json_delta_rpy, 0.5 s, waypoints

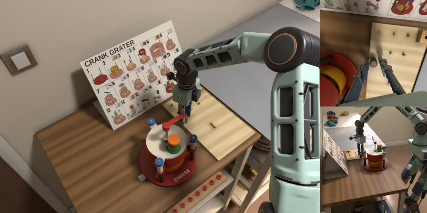R 535 -161 48, 0 0 -100, 36 -93 0, 36. Base. Camera 48 268 889, 54 -35 -77, -59 -81 -5

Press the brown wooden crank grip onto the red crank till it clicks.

{"arm": {"position": {"x": 0.0, "y": 0.0, "z": 0.3}, "grip": 0.10}, "base": {"forward": 0.0, "left": -0.1, "turn_left": 0.0}}
